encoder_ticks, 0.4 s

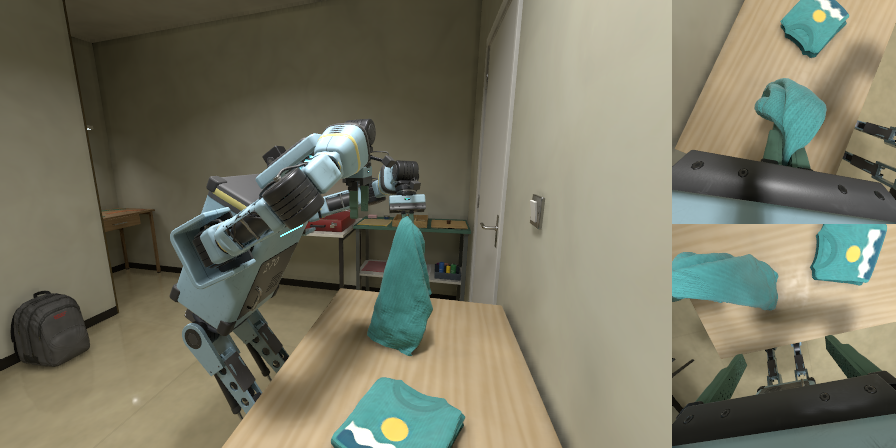R joints 144 22 -72 92 -62 115 -100, 423 -88 1203, 0 0 -100, 0 -100 0, 110. L joints 132 28 -79 88 106 -85 -15, 544 60 1109, 11 -38 -92, -98 -20 -3, 6. Torso joints 390. Base. Camera 630 -933 1346, -31 93 -20, 95 31 -2
3685,2300,1233,3095,1337,3359,912,110,3549,2370,1152,3051,3259,1079,1872,6,390,0,0,2048

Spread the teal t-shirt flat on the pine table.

3683,2301,1233,3097,1337,3358,912,110,3571,2421,1237,3068,3294,1143,1938,6,391,0,0,2048
